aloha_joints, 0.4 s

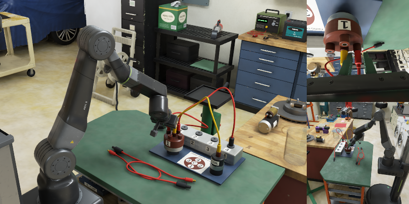R joints 16 31 93 52 29 -72, 593 -111 140, 64 21 -74, -26 96 4, 25. Torso joints 521. Base. Camera -503 -879 904, 71 56 -43, 63 -78 2
[0.286, 0.545, 1.632, 0.911, 0.499, -1.253, 0.23, 0.521, 0.000, 0.000, 0.000]

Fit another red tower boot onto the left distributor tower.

[0.296, 0.505, 1.649, 0.884, 0.519, -1.229, 0.23, 0.521, 0.000, 0.000, 0.000]
